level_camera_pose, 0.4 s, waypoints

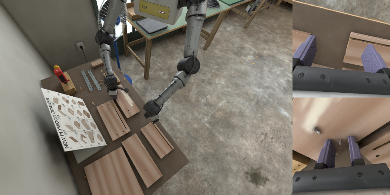R -199 893 574, 0 100 0, 1 0 -100, 30. L 73 829 378, 6 98 20, 57 13 -81, 94. Base. Camera 1700, 4 85 53, 100 -5 0
R450723393500600500501500400030 L518707344506598520557513419094 B500500500

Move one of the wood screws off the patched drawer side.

R450724393500600500501500400000
